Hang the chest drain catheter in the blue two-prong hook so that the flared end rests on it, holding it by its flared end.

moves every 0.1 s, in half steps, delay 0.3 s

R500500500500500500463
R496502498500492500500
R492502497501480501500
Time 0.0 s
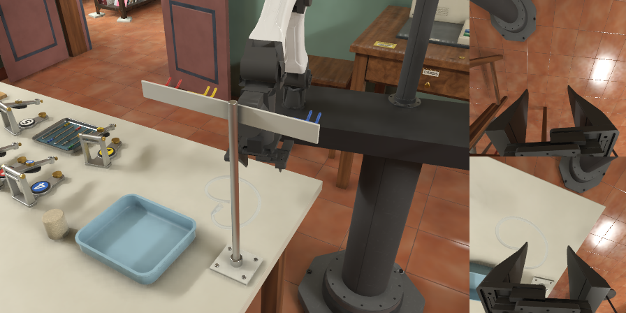C535 R513646442501600502595500470075 L656646396500600500595500469075

R486504491503462503500
R477508489504450502500
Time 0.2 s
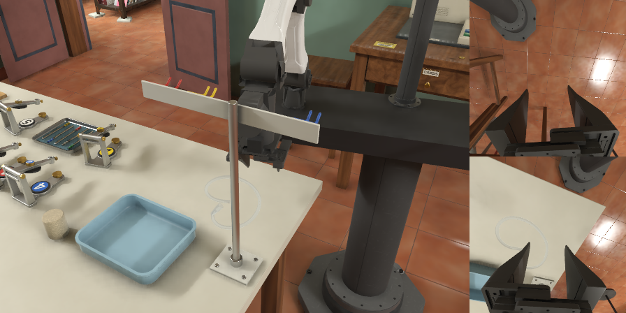C535 R513646442501600502595500470055 L656646396500600500595500469075

R472510487504440502500
R470512487505434503500
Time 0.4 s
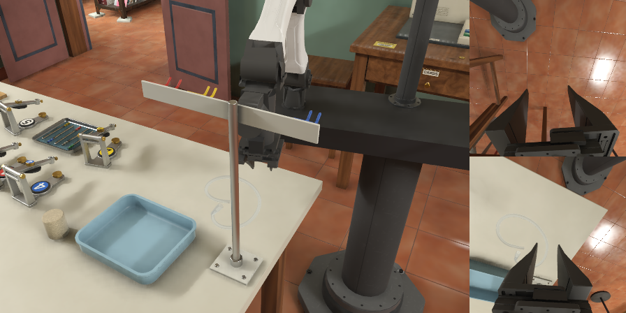C535 R512646442500600502598501478038 L656646396500600500595500469075

R467512484504432504500
R467512481503432503500
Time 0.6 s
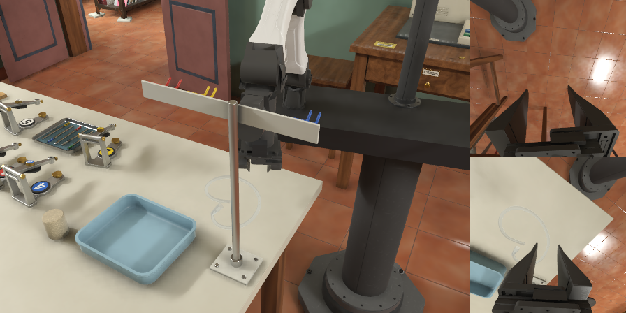C535 R509647441499600503600501497038 L656646396500600500595500469075

R466512480503432503500
R464512478505432503500
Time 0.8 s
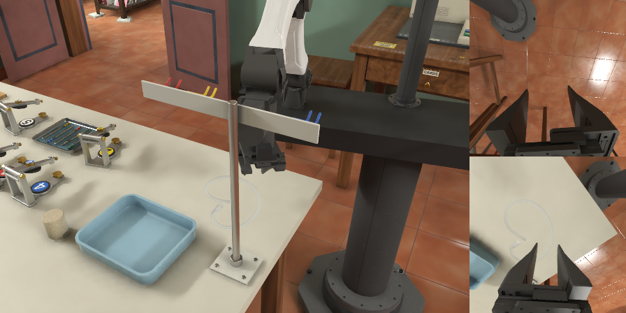C535 R506648439497600504598502519038 L656646396500600500595500469075

R466512477504432504500
R467512476504430504500
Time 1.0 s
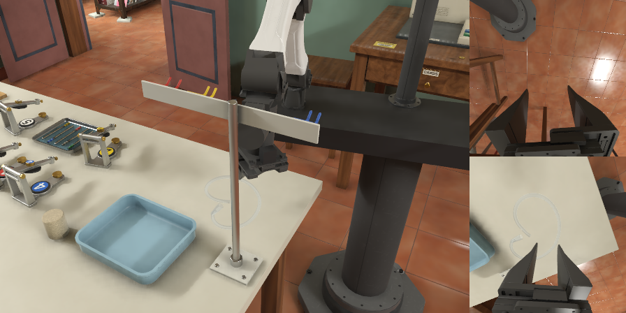C535 R503649438495600504591503542038 L656646396500600500595500469075

R469514477504432504500
R470514479504432504500
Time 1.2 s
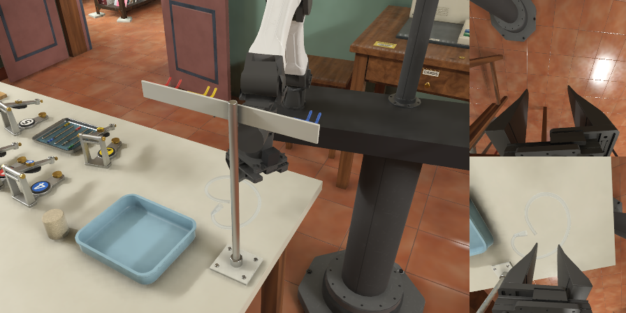C535 R499650436493600505579503561038 L656646396500600500595500469075

R470514481507432505500
R468512483505432506500
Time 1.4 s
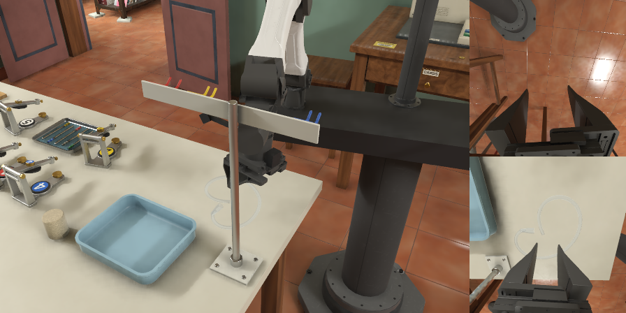C535 R496651433490599503562503578038 L656646396500600500595500469075

R471510483505438506500
R477508486503444506500
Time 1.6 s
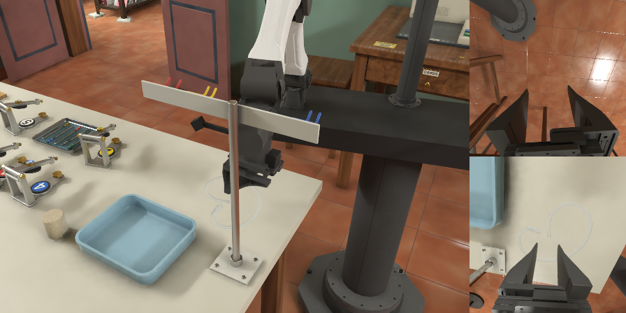C535 R493652431488599502542503591038 L656646396500600500595500469075

R484504488501454504500
R488502492501466504500
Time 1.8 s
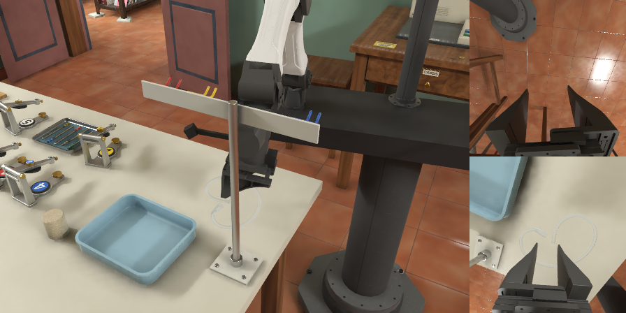C535 R490653429486599501520502598038 L656646396500600500595500469075

R492500494501480504500
hold
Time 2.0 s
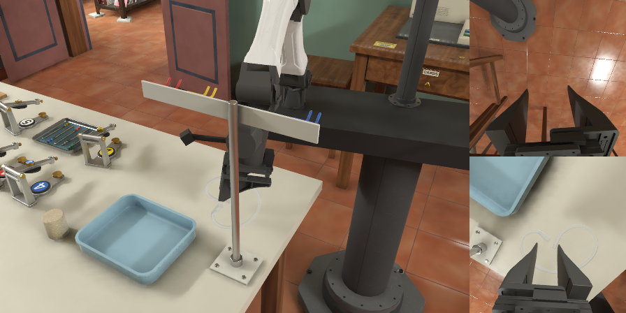C535 R488654428484599499501501600038 L656646396500600500595500469075

hold
R496496501
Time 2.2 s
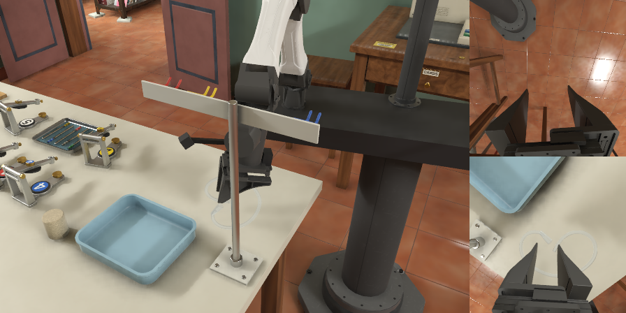C535 R488655427483599499491500600038 L656646396500600500595500469075

R493504498
R490514495
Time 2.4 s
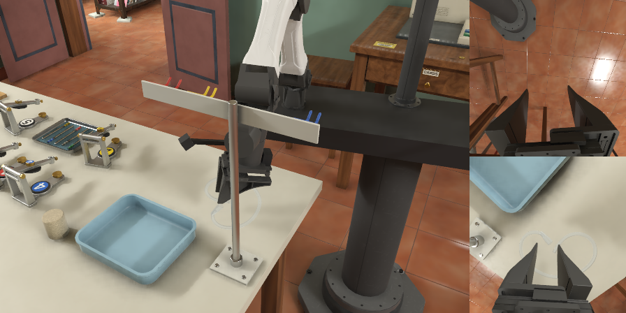C535 R487655427483599499489499599038 L656646396500600500595500469075

R490526495500502500500
R493536498
R497538500
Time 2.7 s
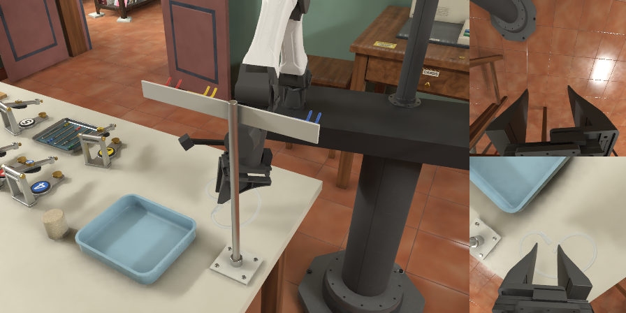C535 R487655427483598498489500599038 L656646396500600500595500469075

R499532501500502500500
R499526501
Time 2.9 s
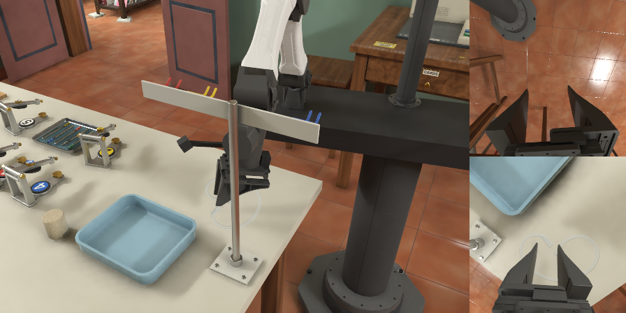C535 R486657426483598498490500599038 L656646396500600500595500469075

R499520501
R497514503
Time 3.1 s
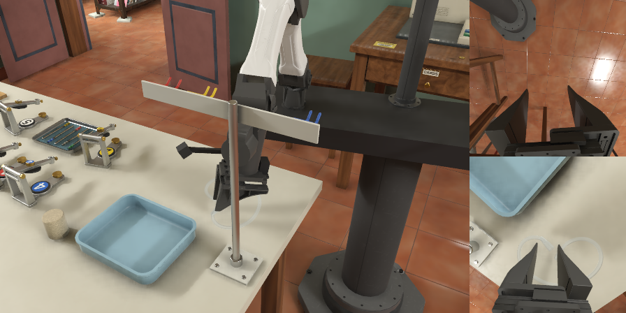C535 R486661426483598498490500600038 L656646396500600500595500469075

R500514503500500500495
hold
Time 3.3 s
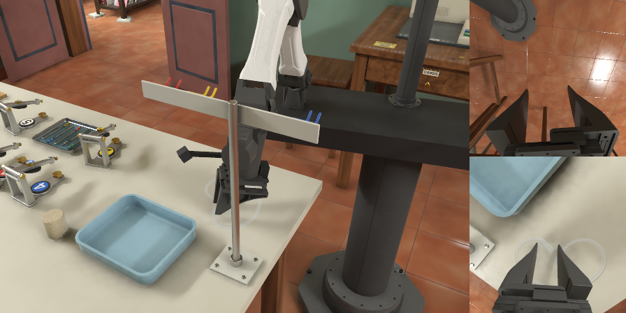C535 R486663426483598498491500600038 L656646396500600500595500469075

R500514503501500499495
hold
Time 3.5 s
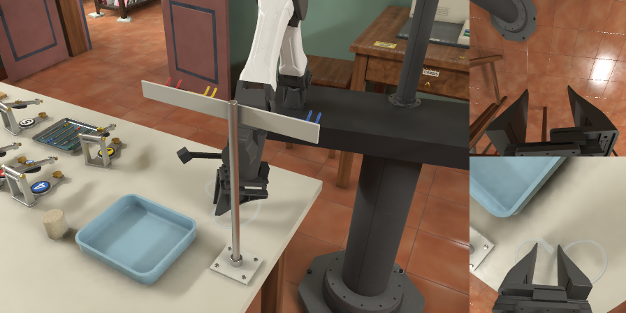C535 R486663426483598498491500600038 L656646396500600500595500469075

R500508503501500499495
hold
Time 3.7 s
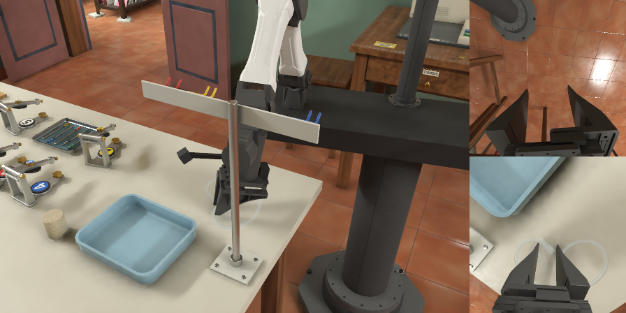C535 R486663426482598498491501600033 L656646396500600500595500469075

R500508500500500500495
hold
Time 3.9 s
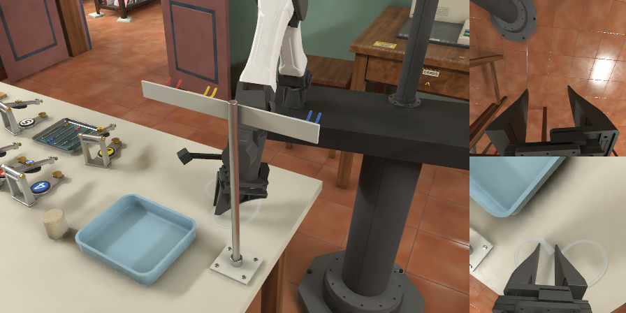C535 R486664426482598498491500600028 L656646396500600500595500469075

R497510503501500499495
hold
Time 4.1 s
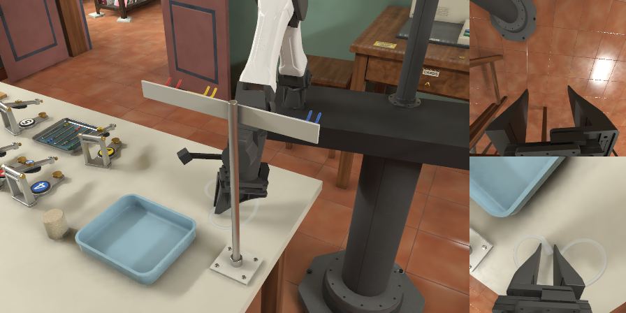C535 R486664426482598498491500600023 L656646396500600500595500469075

R500508500501500499496
hold
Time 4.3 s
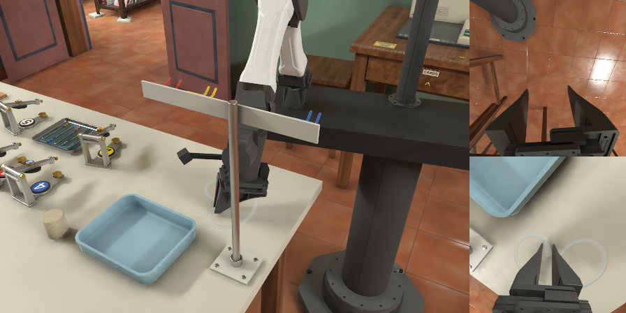C535 R486664426482598498490500600018 L656646396500600500595500469075

R500508500499500499496
R500508500499500499504
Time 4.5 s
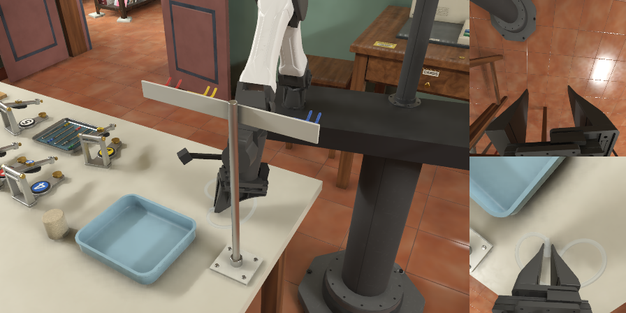C535 R486664426482598498490500600014 L656646396500600500595500469075

hold
hold
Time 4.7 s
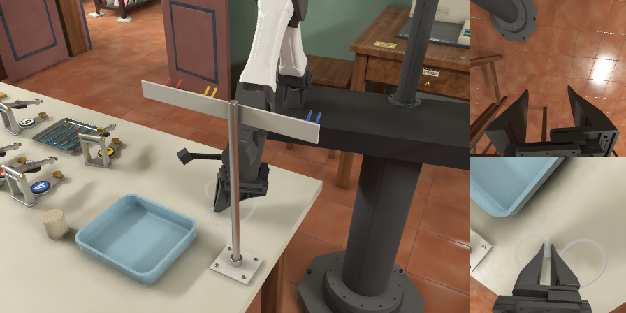C535 R486664426482598498490500600013 L656646396500600500595500469075

R503500500496502498500
R505492503489504497500
R514478509484508491500
R523462514480512486500
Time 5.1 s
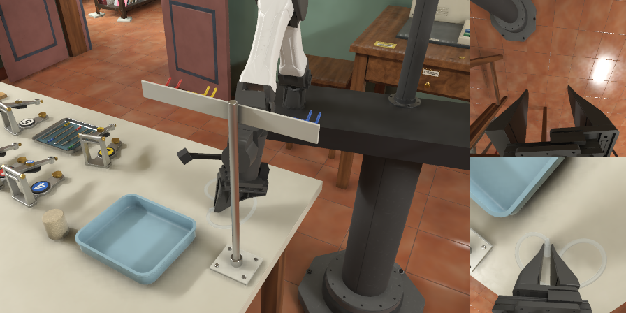C535 R486664426482598498490500600013 L656646396500600500595500469075

R535446515479516479500
R543440518482518471500
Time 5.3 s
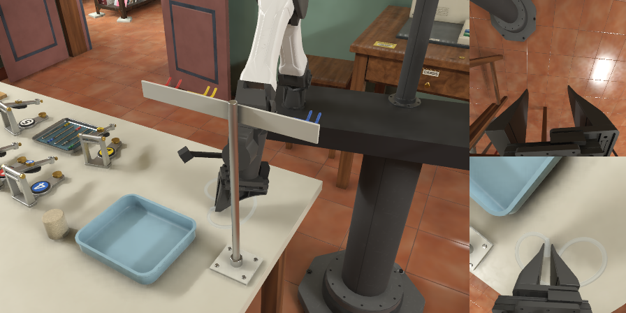C535 R487663427484599495492504600013 L656646396500600500595500469075

R549440518485518465500
R551440521489518464500
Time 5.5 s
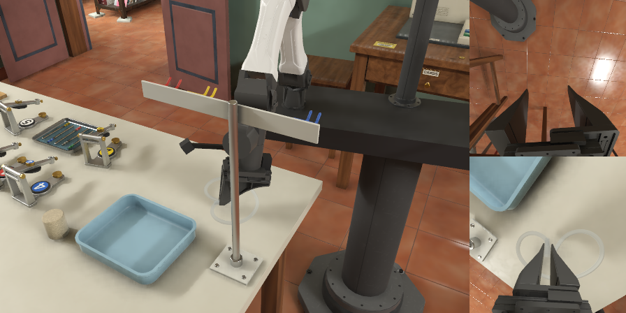C535 R489659429489599489497511599013 L656646396500600500595500469075

R552440516491518463500
R551434508491518463500
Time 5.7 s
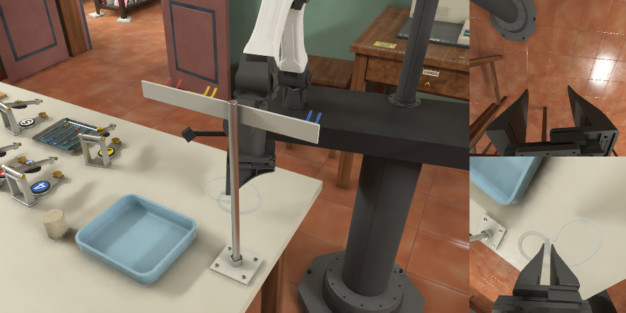C535 R494653430499599483505517598013 L656646396500600500595500469075

R548426500489516464500
R547422496489516464500
